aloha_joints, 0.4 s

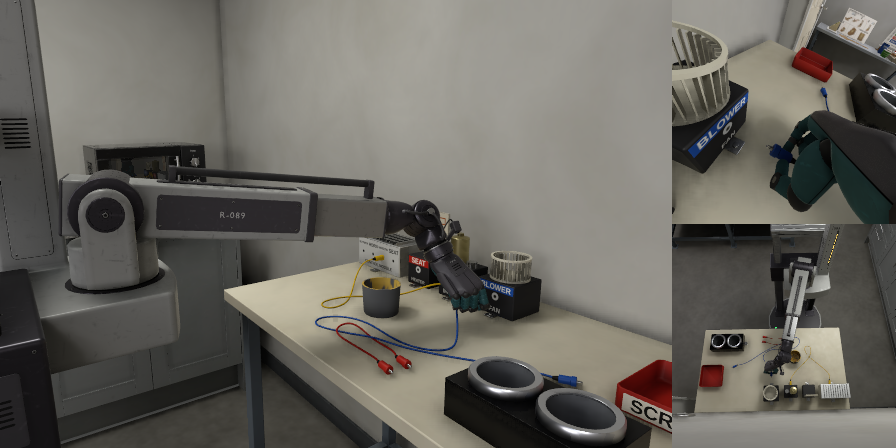R joints 13 83 136 -30 -66 94, 711 -229 879, 28 11 -95, -4 -99 -12, 0, tips 18 36 104, 20 59 104, 7 32 71, -8 29 64, -17 31 56. Torso joints 653. Base. Camera -99 -909 1297, 55 81 -21, 83 -56 -1
[0.230, 1.451, 0.136, -0.520, -1.148, 1.632, 0.00, 0.018, 0.036, 0.104, 0.020, 0.059, 0.104, 0.007, 0.032, 0.071, -0.008, 0.029, 0.064, -0.017, 0.031, 0.056, 0.653, 0.000, 0.000, 0.000]

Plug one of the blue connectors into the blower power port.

[0.235, 1.464, 0.145, -0.488, -1.185, 1.571, 0.00, 0.019, 0.043, 0.100, 0.021, 0.050, 0.099, 0.007, 0.033, 0.071, -0.008, 0.029, 0.063, -0.016, 0.031, 0.057, 0.653, 0.000, 0.000, 0.000]
